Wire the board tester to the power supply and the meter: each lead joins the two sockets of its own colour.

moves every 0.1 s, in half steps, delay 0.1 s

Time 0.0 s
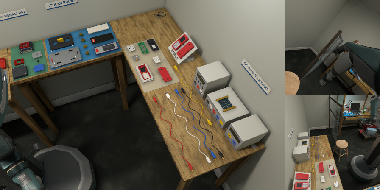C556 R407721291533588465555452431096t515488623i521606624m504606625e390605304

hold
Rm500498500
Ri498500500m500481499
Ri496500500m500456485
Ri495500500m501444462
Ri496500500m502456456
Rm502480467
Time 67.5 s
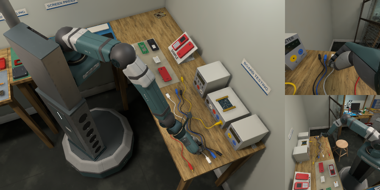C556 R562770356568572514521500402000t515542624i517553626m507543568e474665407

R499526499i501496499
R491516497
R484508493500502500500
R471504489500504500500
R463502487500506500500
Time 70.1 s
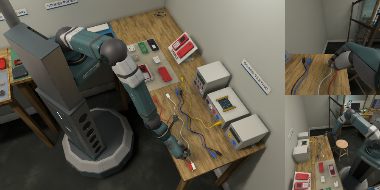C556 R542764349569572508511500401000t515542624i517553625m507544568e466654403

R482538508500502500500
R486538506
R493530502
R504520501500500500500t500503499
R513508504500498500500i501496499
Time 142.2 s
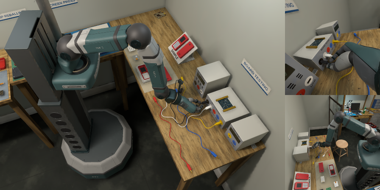C556 R567766416573553544544512411000t515537625i516558626m507543575e489653424

Rt500501500i500498500m500500499
R501500501
R506500503t500499500
R509500503
R510500501500500500500i500499499
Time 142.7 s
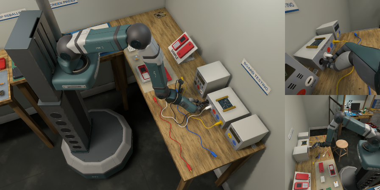C556 R568766416573553544544512411000t515537625i516556626m507543574e489653424

R510498501
R511498503t500501500
R510498504t500502500
hold
hold
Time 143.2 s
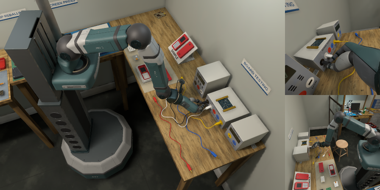C556 R569765416573553544545512411000t513536625i516558626m507543574e489654424

Rt503504499
Rt504504499i501497499
R503500500
R499500499t505505499
R491500497i500496499
Rt502506499
Rt501509497i501491497m500500498
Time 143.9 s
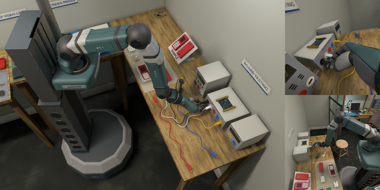C556 R568766417573553544545512411000t516537625i516557626m507543574e489653424

Ri501493498m500500497
Ri501493498m500500497
R500500500t499508498i501492498m500500497
Rt500509497i502491497
Rt500510497i502490497
Rt500512496i502489496
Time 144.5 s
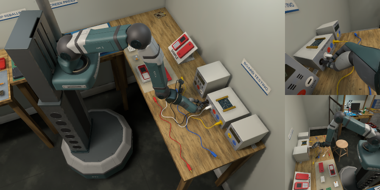C556 R568765416573552544544512411000t516539624i516555625m507543570e489653424

hold
Rt500514495i502487495
R503500503
R506500503t501516494i503485494m500500499
R507500504
R510500504t501517493i503483493
R511498505t501518493i502482492m500500499
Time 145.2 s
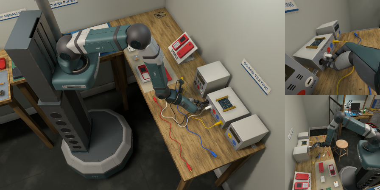C556 R568766416573553544544512411000t516539624i518555625m507543569e489654424

Rt501519492i502481492
R510498507499498499500
Rt502521491i504480491m500501499
Rt502522491i504479490
R510500507t502523490i504478489m500500499
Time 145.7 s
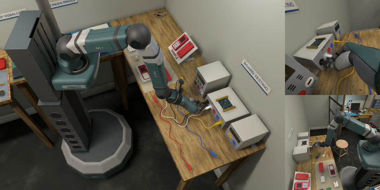C556 R568765416573553544545512411000t515540624i516555625m507544567e489653424

R510502510
R512502511t503525489i505476489m500500499
R513500512t503526488i504476488
R516500512500498500500i504475488m500500499
R517500511t503528487i505474487m500500499
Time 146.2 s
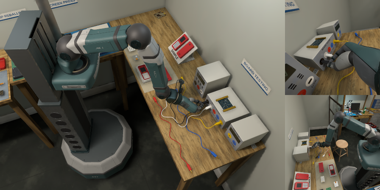C556 R568766417573553544545512412000t515540624i516554625m507544566e489654424

R513500510
R514500508t504530485i506473485m500500499
R516500510i506472485
Rt504532484i506471484m500500499
hold
Rt504533483i506470483m500501499
Rt505534482i507469482
R510500510t505535481i507468481m500500499
R503500506
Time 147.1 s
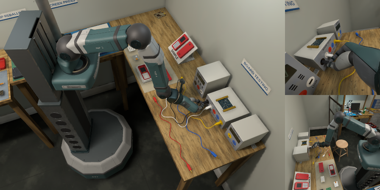C556 R569766417572553544545513412000t515540624i516554625m507545564e489654424

R499500504t504532483i506470483
R497500503t502517492i503484492m500500502
Rt500499499i500501499m499499507
R500500503500500500500t500492500i499508500m500499506
Rt500492501i499508501
